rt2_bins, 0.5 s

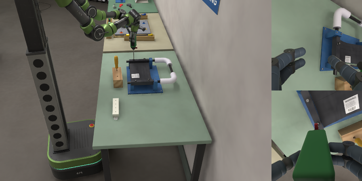R 564 142 258, -11 10 -99, -47 -88 -3, 36, tips 0 -27 129, 12 25 129, -12 25 128. L 609 325 209, 38 -49 -79, -15 -87 47, 41, tips 0 30 145, 12 -29 146, -12 -29 146. Base. Camera 182 -1633 1049, 18 80 -57, 97 -22 -1

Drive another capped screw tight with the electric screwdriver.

0 128 128 127 128 128 128 213 128 128 128 128 128 128 128 128 128 128 128 128 128 128 128 171 128 128 128 128 128 128 128 128 128 128 128 128
